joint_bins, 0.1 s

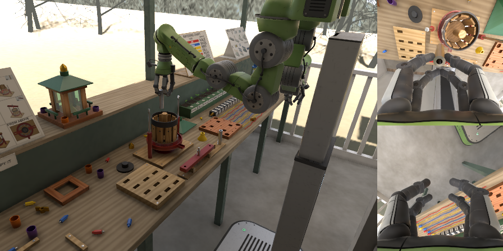R joints 85 -23 71 61 126 140 -15, 112 -579 209, 0 0 -100, 57 82 0, 36, tips 19 -26 146, 18 26 146, -18 25 146, -18 -25 146. L joints -4 2 92 23 109 160 -150, 540 164 370, 0 0 -100, 12 -99 0, 16, tips 18 14 146, 18 -17 146, -18 -5 145, -18 6 145. Torso joints 811. Base. Camera -174 1090 785, 47 -76 -44, -84 -55 5

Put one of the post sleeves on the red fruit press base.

128 128 128 128 128 128 128 74 128 128 128 128 128 128 128 128 128 128 128 128 133 137 123 124 128 129 130 1 128 128 128 128 128 128 128 128 128 128 128 128 128 128 128 128
